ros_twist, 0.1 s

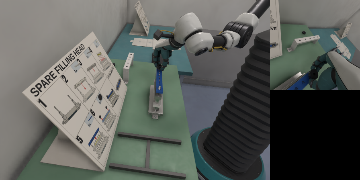R 561 -330 135, 2 0 -100, -28 -96 0, 22, tips 13 27 124, 24 64 125, 6 64 125, -10 43 56, -22 41 51. Base. Camera 1064 105 470, -52 -62 -59, -79 61 6

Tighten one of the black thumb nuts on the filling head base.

twist: {linear: {x: -0.005, y: -0.001, z: 0.001}, angular: {x: -0.03, y: 0.03, z: -0.10}}
gripper: {position: 0.008}
thumb: {thumb_x: 0.000, thumb_y: 0.000, thumb_z: 0.000}
index: {index_x: 0.000, index_y: 0.000, index_z: 0.000}
middle: {middle_x: 0.000, middle_y: 0.000, middle_z: 0.000}
ring: {ring_x: 0.000, ring_y: 0.000, ring_z: 0.000}
little: {little_x: 0.000, little_y: 0.000, little_z: 0.000}
cmd_vel: {linear: {x: 0.000, y: 0.000}, angular: {z: 0.00}}
